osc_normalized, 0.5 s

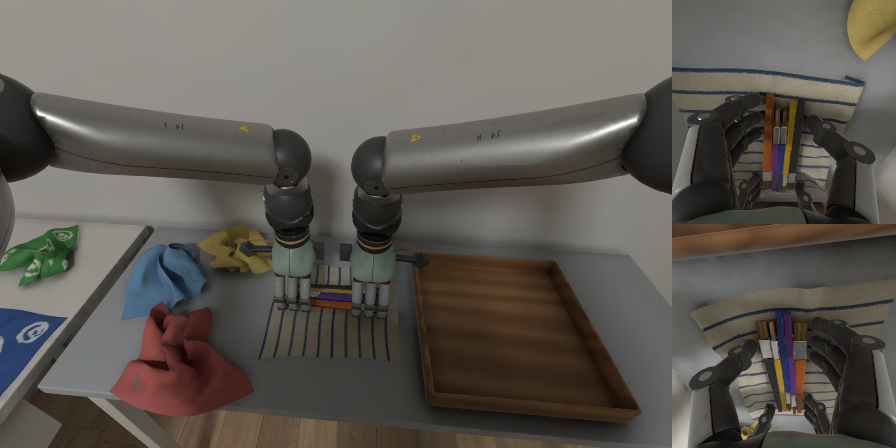R 540 -22 24, 2 -1 -100, -100 1 -2, 60, tips 0 -40 145, 23 38 146, 0 38 147, -23 38 147. L 542 117 22, 2 0 -100, 100 -1 2, 51, tips 0 35 145, 23 -34 147, 0 -34 147, -23 -34 146. Base. Camera 140 8 551, 75 7 -66, 9 -100 0

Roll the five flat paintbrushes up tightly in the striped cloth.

[0.013, -0.001, 0.121, 0.000, 0.000, 0.000, 0.23, 0.000, 0.027, 0.001, 0.000, -0.024, 0.000, 0.000, -0.026, 0.000, 0.000, -0.025, 0.000, 0.007, -0.003, 0.097, 0.000, 0.000, 0.000, 0.53, 0.000, -0.084, 0.000, 0.000, 0.051, 0.000, 0.000, 0.060, 0.000, 0.000, 0.085, 0.001, 0.000, 0.000, 0.000]
